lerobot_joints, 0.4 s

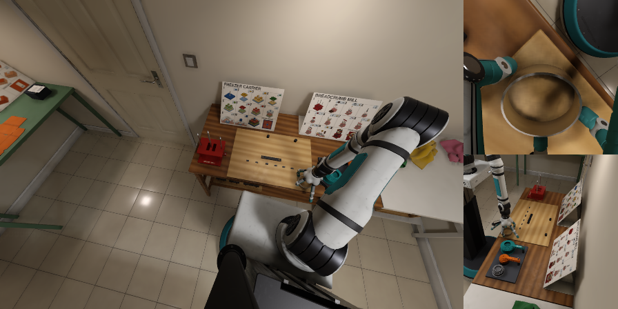R joints 20 54 118 0 7 -110, 435 -138 28, 0 0 -100, 1 100 0, 89, tips 0 -53 147, 113 -36 129, 31 42 146, -31 42 147, -113 -37 129. Torso joints 886. Base. Camera 4 206 963, 45 15 -88, 31 -95 0
{"j1.pos": 20.3, "j2.pos": 54.5, "j3.pos": 118.4, "j4.pos": -0.1, "j5.pos": 7.0, "j6.pos": -109.8, "grip.pos": 56, "thumb_x.pos": 0.0, "thumb_y.pos": -52.5, "thumb_z.pos": 146.5, "index_x.pos": 112.8, "index_y.pos": -36.4, "index_z.pos": 129.2, "middle_x.pos": 31.1, "middle_y.pos": 42.3, "middle_z.pos": 146.4, "ring_x.pos": -31.1, "ring_y.pos": 42.4, "ring_z.pos": 146.6, "little_x.pos": -112.5, "little_y.pos": -36.6, "little_z.pos": 129.4, "t1.pos": 886.1, "forward.pos": 0.0, "left.pos": 0.0, "turn_left.pos": 0.0}

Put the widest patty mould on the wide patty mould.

{"j1.pos": 20.3, "j2.pos": 54.5, "j3.pos": 118.4, "j4.pos": -0.1, "j5.pos": 7.0, "j6.pos": -109.9, "grip.pos": 42, "thumb_x.pos": 0.0, "thumb_y.pos": -45.6, "thumb_z.pos": 146.1, "index_x.pos": 107.8, "index_y.pos": -34.9, "index_z.pos": 133.2, "middle_x.pos": 28.0, "middle_y.pos": 38.5, "middle_z.pos": 146.3, "ring_x.pos": -28.0, "ring_y.pos": 38.4, "ring_z.pos": 146.5, "little_x.pos": -108.5, "little_y.pos": -35.1, "little_z.pos": 132.4, "t1.pos": 886.1, "forward.pos": 0.0, "left.pos": -0.1, "turn_left.pos": 0.0}
